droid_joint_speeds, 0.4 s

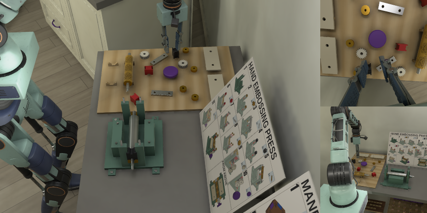R joints -21 47 -13 76 11 58 77, 607 142 113, -1 0 -100, -94 -34 1, 34. Torso joints 419. Base. Camera 575 -966 1046, -1 65 -76, 100 -2 -3

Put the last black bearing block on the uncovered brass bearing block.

[-0.16, 0.30, -0.05, -0.37, 0.09, 0.10, 0.50, 0.76, 0.000, 0.000, 0.000, 0.000]
